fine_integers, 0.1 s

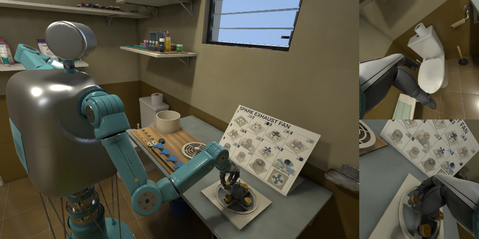R 417 -537 46, -1 0 -100, 94 -35 -1, 17, tips 14 31 124, 24 63 125, 6 62 124. L 365 446 157, 0 0 -100, -91 -42 0, 96, tips 15 12 123, 21 -106 124, 4 -106 125. Base. Camera -194 -767 627, 69 59 -42, 66 -75 4
41671,-53692,4648,-25756,-17850,75,1688,1395,3104,12365,2419,6347,12471,650,6238,12380,36510,44640,15682,26506,-16851,48,9600,1517,1195,12311,2120,-10563,12425,411,-10617,12530,0,0,0

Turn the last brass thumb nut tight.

41845,-53734,4746,-29183,-11630,0,242,1447,3397,12317,2317,6241,12469,649,6234,12378,36549,44625,15669,26499,-16851,46,9600,1515,1193,12311,2122,-10561,12426,411,-10614,12531,3,1,0
